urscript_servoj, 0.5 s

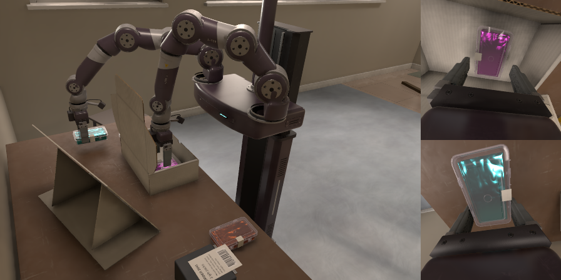R joints 19 71 2 64 0 41 -16, 559 -362 70, 2 -1 -100, 5 100 -1, 77. L joints -40 42 24 101 -1 13 42, 341 -47 79, 1 -1 -100, 0 100 -1, 89. Torso joints 762. Base. Camera 726 859 725, -48 -72 -50, -85 53 5
servoj([0.3331, 1.2465, 0.0342, 1.1193, -0.0026, 0.7187, -0.2854]) # right
rq_move(45) # right
servoj([-0.7032, 0.7394, 0.4112, 1.7578, -0.0196, 0.2195, 0.7270]) # left
rq_move(13) # left
set_torso([0.762])
set_base([0.000, 0.000, 0.0000])

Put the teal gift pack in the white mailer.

servoj([0.5277, 0.8928, 0.2721, 1.2661, 0.0029, 0.6888, -0.4929]) # right
rq_move(62) # right
servoj([-0.4591, 0.5268, 0.3458, 2.1196, 0.0346, 0.1410, 0.4206]) # left
rq_move(0) # left
set_torso([0.759])
set_base([0.000, 0.000, 0.0002])
